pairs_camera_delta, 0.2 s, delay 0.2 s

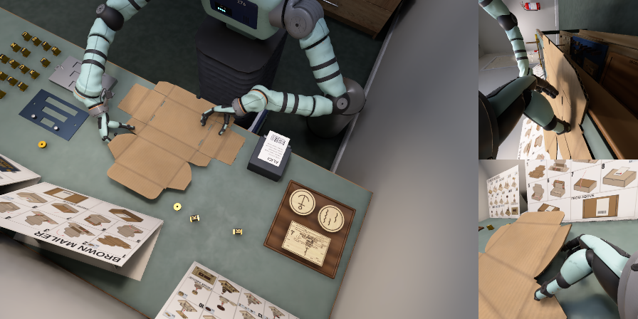R -396 -67 1055, 74 42 53, -33 91 -27, 60, tips 13 -10 103, 13 87 104, 5 36 62. L -96 -118 1120, -44 81 38, 88 48 0, 57, tips 3 -6 104, 12 -76 104, 3 -76 105. Base. Camera 1022, 8 -35 -93

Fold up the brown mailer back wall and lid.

R: position x=+36 y=-3 z=-14 rotation rx=+0.0 ry=-0.1 rz=-3.6 grip=-1 thumb thumb_x=+1 thumb_y=+0 thumb_z=+1 index index_x=+0 index_y=+2 index_z=+0 middle middle_x=+0 middle_y=+0 middle_z=-1 | L: position x=-2 y=+8 z=+10 rotation rx=+0.6 ry=+1.1 rz=-0.8 grip=+3 thumb thumb_x=+10 thumb_y=+3 thumb_z=+1 index index_x=+5 index_y=+0 index_z=+1 middle middle_x=+1 middle_y=+1 middle_z=+0
